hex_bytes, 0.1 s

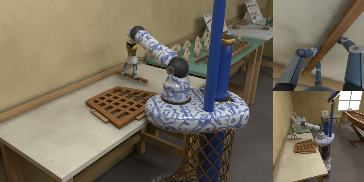R -38 751 1911, 0 100 1, -65 1 -76, 68, tips 0 -4 145, 53 30 147, -53 29 146. Base. Camera 791, 0 42 91, 100 1 0

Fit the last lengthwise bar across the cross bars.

87487D7A9800800800A0C800800800800800800800800800800800800
